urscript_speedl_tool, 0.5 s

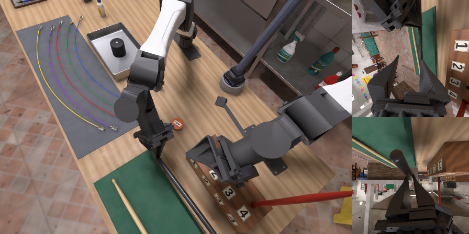R -16 560 165, 36 62 -70, 81 17 57, 13. L 86 451 130, -72 64 -26, 67 75 1, 55. Camera 1471, 7 88 46, 100 -8 0

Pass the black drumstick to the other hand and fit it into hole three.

speedl(in_tool([-0.067, 0.012, -0.054, -0.02, -0.28, 0.16]), a=5) # right
rq_move(228) # right
speedl(in_tool([0.034, -0.022, 0.019, 0.00, 0.00, -0.25]), a=5) # left
rq_move(68) # left
